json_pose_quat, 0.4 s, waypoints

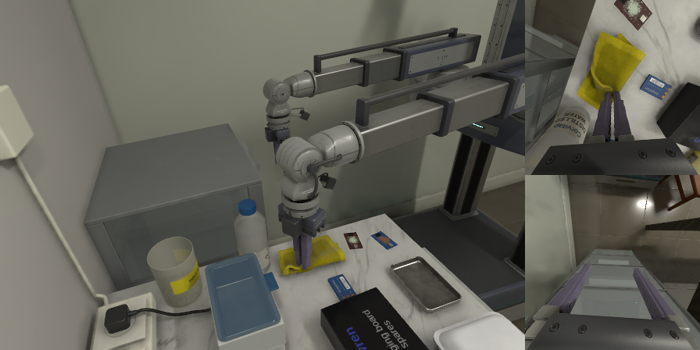R 699 -60 775, 0 0 -100, 0 100 0, 80. L 776 325 775, 0 0 -100, -57 82 0, 4. Camera 926 761 1267, -17 -84 -52, -96 25 -9
{"right": {"position": [0.699, -0.060, 0.775], "rotation": [0.001, 0.000, -1.000, 0.000], "gripper": 0.080}, "left": {"position": [0.776, 0.325, 0.775], "rotation": [0.000, 0.300, -0.954, 0.001], "gripper": 0.004}}

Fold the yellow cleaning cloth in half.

{"left": {"position": [0.777, 0.322, 0.775], "rotation": [0.000, 0.300, -0.954, 0.000], "gripper": 0.000}}
